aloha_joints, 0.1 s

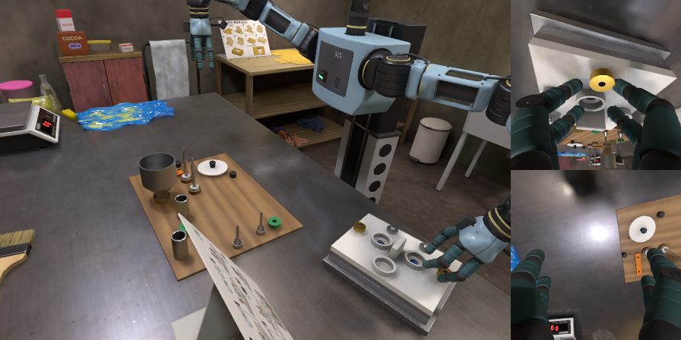R joints 123 30 -107 74 -63 99 132, 526 -168 334, 0 0 -100, 0 100 0, 112, tips 19 -66 131, 19 66 131, -19 66 131, -19 -66 131. L joints 86 123 -101 81 -60 78 -9, 207 631 94, 27 -32 -91, 77 63 0, 32, tips 19 26 132, 19 -23 131, -19 -22 131, -19 22 131. Torso joints 676. Base. Camera 727 911 578, -30 -79 -53, -94 34 4
[1.492, 2.142, -1.765, 1.422, -1.041, 1.358, -0.153, 0.29, 0.019, 0.026, 0.132, 0.019, -0.023, 0.131, -0.019, -0.022, 0.131, -0.019, 0.022, 0.131, 2.152, 0.524, -1.862, 1.286, -1.098, 1.728, 2.297, 1.00, 0.019, -0.066, 0.131, 0.019, 0.066, 0.131, -0.019, 0.066, 0.131, -0.019, -0.066, 0.131, 0.676, 0.000, 0.000, 0.000]

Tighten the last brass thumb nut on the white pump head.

[1.481, 2.119, -1.758, 1.444, -1.040, 1.337, -0.112, 0.26, 0.019, 0.022, 0.131, 0.019, -0.023, 0.131, -0.019, -0.022, 0.131, -0.019, 0.022, 0.131, 2.152, 0.525, -1.862, 1.286, -1.098, 1.728, 2.296, 1.00, 0.019, -0.066, 0.131, 0.019, 0.066, 0.131, -0.019, 0.066, 0.131, -0.019, -0.066, 0.131, 0.676, 0.000, 0.000, 0.000]
